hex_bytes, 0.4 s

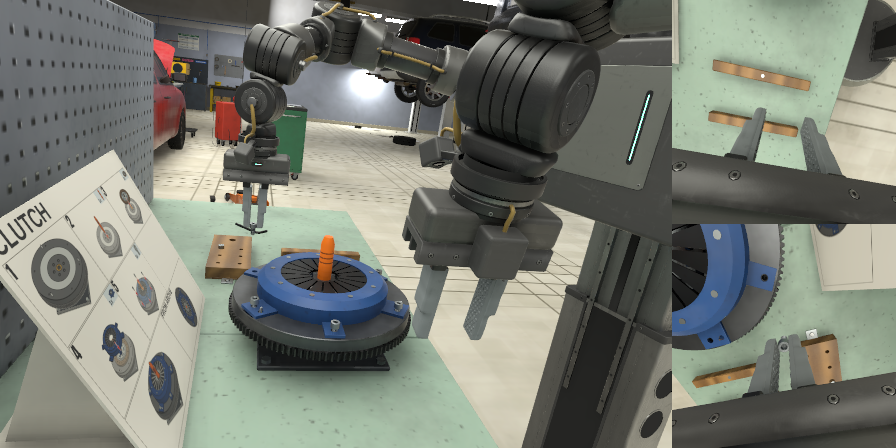R -120 250 796, 0 100 0, -99 0 -12, 12. L 126 194 373, -3 98 17, 99 1 15, 40. Base. Camera 406, 3 29 96, 99 -12 0

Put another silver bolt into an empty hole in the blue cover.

AB978F904800800800FF6800800800800800800A2F800800800
